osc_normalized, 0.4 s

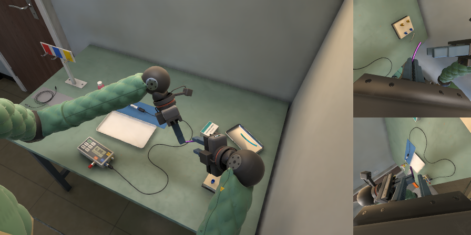R 566 293 259, -33 77 -55, -4 -59 -80, 30. L 525 339 239, 23 -58 -78, 1 -80 60, 4. Camera 421 -103 911, 13 62 -77, 97 -23 -2

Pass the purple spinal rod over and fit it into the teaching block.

[-0.051, 0.118, -0.095, 0.002, 0.032, -0.023, 0.60, 0.001, -0.001, 0.000, 0.000, 0.000, 0.000, 1.00]
